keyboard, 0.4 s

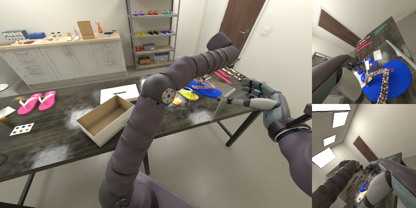R 251 226 303, -53 17 83, 83 -8 55, 114, tips 15 -24 137, 21 109 141, 4 109 141, -13 110 136, -28 111 118. L 309 379 635, -17 97 15, -66 0 -75, 114, tips 15 24 137, 21 -109 141, 4 -109 140, -13 -110 136, -28 -111 118. Camera 674, 0 69 72, 100 0 0

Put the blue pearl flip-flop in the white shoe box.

L> a2 f21 s2
